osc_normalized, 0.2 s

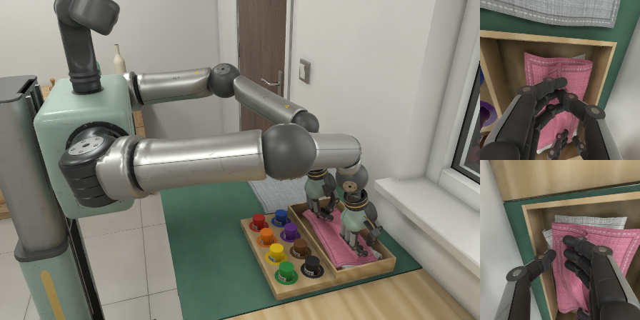R 702 -212 42, 29 0 -96, -96 0 -29, 11, tips 0 -15 145, 23 14 147, 0 14 147, -23 14 147. L 661 -61 51, 25 0 -97, 97 -1 25, 0, tips 0 4 144, 23 2 143, 0 -8 148, -23 5 143. Base. Camera 175 -890 721, 23 86 -46, 96 -27 -2

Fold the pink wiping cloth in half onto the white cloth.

[-0.043, 0.003, 0.000, 0.001, 0.008, 0.000, 0.82, 0.000, 0.000, 0.000, 0.000, 0.000, 0.000, 0.000, 0.000, 0.000, 0.000, 0.000, 0.000, 0.000, 0.000, 0.000, 0.000, 0.000, 0.000, 1.00, 0.000, 0.000, 0.000, 0.000, 0.000, 0.000, 0.000, 0.000, 0.000, 0.000, 0.000, 0.000, 0.000, 0.000, 0.000]
